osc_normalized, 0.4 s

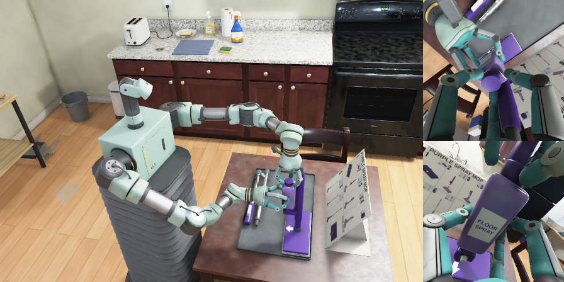R 633 164 998, 97 23 2, 23 -97 1, 39, tips 0 -46 145, 8 17 139, -2 17 138. L 628 184 1085, 0 0 -100, -8 100 0, 43, tips 0 30 147, 25 -15 146, -26 -15 147. Base. Camera 941 -944 2166, -41 69 -59, 89 46 -8

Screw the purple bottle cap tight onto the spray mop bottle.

[0.000, 0.000, 0.000, 0.000, 0.000, 0.000, 0.67, 0.000, 0.000, 0.000, 0.000, 0.000, 0.000, 0.000, 0.000, 0.000, 0.000, 0.000, 0.000, 0.000, 0.000, 0.000, 0.57, 0.000, -0.036, -0.003, -0.026, 0.015, 0.000, 0.032, 0.016, -0.005, 0.000, 0.000, 0.000]
